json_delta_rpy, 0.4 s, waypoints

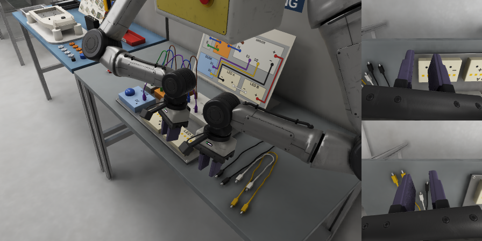R -153 -169 145, -21 -3 -98, -17 98 0, 25. L -153 9 144, -21 3 -98, 18 98 -1, 26. Base. Camera -530 -534 714, 48 62 -62, 78 -62 -1

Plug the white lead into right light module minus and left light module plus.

{"right": {"position": {"x": 0.0, "y": 0.3, "z": 0.0}}, "left": {"position": {"x": 0.0, "y": 0.3, "z": 0.0}}, "base": {"forward": 1.2, "left": -85.9, "turn_left": 0.0}}
